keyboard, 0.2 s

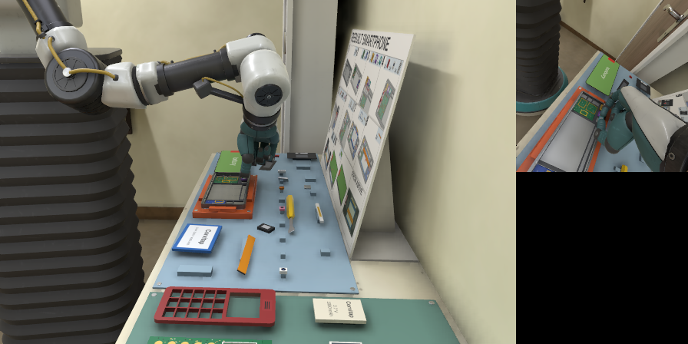R -26 286 768, -13 99 -7, 3 8 100, 0, tips 18 35 106, 19 56 108, 7 44 65, -10 42 58, -21 41 53. Base. Camera 1132, 0 34 94, 100 0 0

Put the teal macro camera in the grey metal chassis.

> d1 f1
